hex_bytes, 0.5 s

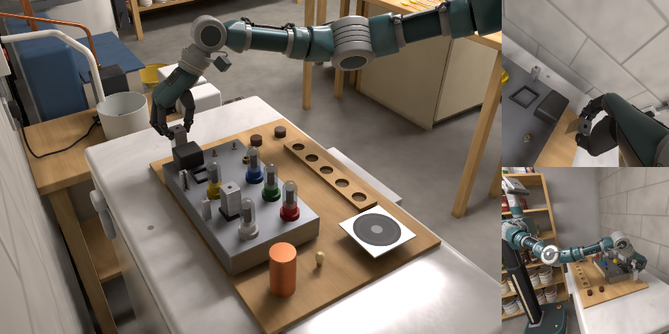R -188 546 883, 0 100 0, -87 0 -49, 24, tips 15 27 124, 24 66 125, 6 67 125, -9 40 62, -21 39 55. Base. Camera 652, -3 60 80, 100 4 0

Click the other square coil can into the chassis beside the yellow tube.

B8A7EA45B800800800E7E8008008008008008008008008007F57FD7D27F98017E3800800800
